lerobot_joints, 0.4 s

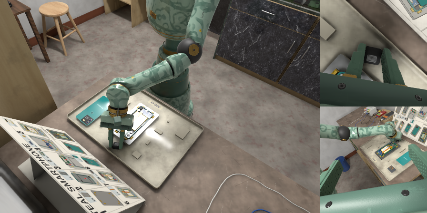R joints 50 45 -34 118 -88 70 -48, 405 -70 436, 4 95 -30, 99 -7 -10, 110. L joints 37 31 -33 55 35 -74 -92, 558 470 21, 31 41 -86, 79 -61 0, 27. Torso joints 453. Camera 662 890 748, -36 -53 -77, -86 50 6
{"right_j1.pos": 50.0, "right_j2.pos": 44.8, "right_j3.pos": -33.8, "right_j4.pos": 117.6, "right_j5.pos": -88.0, "right_j6.pos": 69.9, "right_j7.pos": -47.5, "right_grip.pos": 100, "left_j1.pos": 37.4, "left_j2.pos": 31.1, "left_j3.pos": -33.3, "left_j4.pos": 54.7, "left_j5.pos": 34.7, "left_j6.pos": -74.4, "left_j7.pos": -91.5, "left_grip.pos": 25, "t1.pos": 452.7}

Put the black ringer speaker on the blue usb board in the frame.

{"right_j1.pos": 50.0, "right_j2.pos": 44.8, "right_j3.pos": -33.8, "right_j4.pos": 117.7, "right_j5.pos": -88.0, "right_j6.pos": 69.8, "right_j7.pos": -47.5, "right_grip.pos": 100, "left_j1.pos": 36.7, "left_j2.pos": 32.0, "left_j3.pos": -32.5, "left_j4.pos": 57.8, "left_j5.pos": 35.8, "left_j6.pos": -77.1, "left_j7.pos": -90.7, "left_grip.pos": 22, "t1.pos": 452.7}
